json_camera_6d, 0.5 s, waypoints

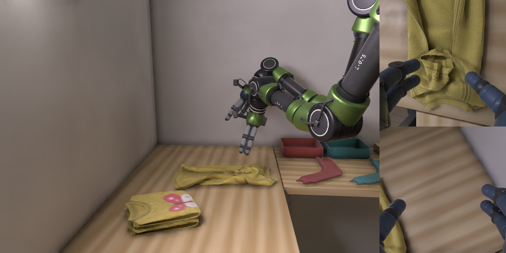R 186 -50 1427, -47 75 47, 51 -21 84, 99, tips 0 -59 146, 12 58 147, -12 58 147. L 204 84 1240, -28 96 0, 22 6 97, 59, tips 0 39 146, 12 -37 147, -12 -37 147. Base. Camera 467, -3 -97 -23
{"right": {"position": [0.186, -0.050, 1.427], "rotation": [-0.724, -0.630, 0.282, 0.507, -0.207, 0.837], "gripper": 0.099, "thumb": [0.000, -0.059, 0.146], "index": [0.012, 0.058, 0.147], "middle": [-0.012, 0.058, 0.147]}, "left": {"position": [0.204, 0.084, 1.240], "rotation": [-0.934, -0.276, 0.226, 0.217, 0.063, 0.974], "gripper": 0.059, "thumb": [0.000, 0.039, 0.146], "index": [0.012, -0.037, 0.147], "middle": [-0.012, -0.037, 0.147]}, "base": [0.000, 0.000, 0.000]}

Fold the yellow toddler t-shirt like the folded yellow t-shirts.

{"right": {"position": [0.186, -0.050, 1.427], "rotation": [-0.724, -0.630, 0.283, 0.507, -0.208, 0.836], "gripper": 0.100, "thumb": [0.000, -0.058, 0.146], "index": [0.012, 0.058, 0.147], "middle": [-0.012, 0.058, 0.147]}, "left": {"position": [0.112, -0.042, 1.163], "rotation": [-0.816, -0.575, 0.054, 0.221, -0.226, 0.949], "gripper": 0.100, "thumb": [0.000, 0.059, 0.146], "index": [0.012, -0.057, 0.147], "middle": [-0.012, -0.057, 0.147]}, "base": [0.000, 0.000, 0.000]}
